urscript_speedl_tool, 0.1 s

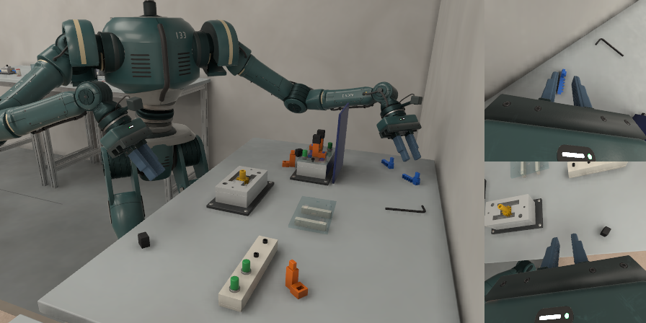R -191 321 789, 62 76 -19, -29 0 -96, 24. L 481 366 1025, 22 72 -66, -95 1 -31, 28. Base. Camera 438, 0 35 94, 100 -1 0

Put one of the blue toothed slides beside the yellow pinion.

speedl(in_tool([0.000, 0.000, 0.000, 0.00, 0.00, 0.00]), a=5) # right
rq_move(200) # right
speedl(in_tool([-0.004, 0.002, 0.033, 0.00, 0.00, 0.00]), a=5) # left
rq_move(191) # left
set_base([0.000, 0.000, 0.00])
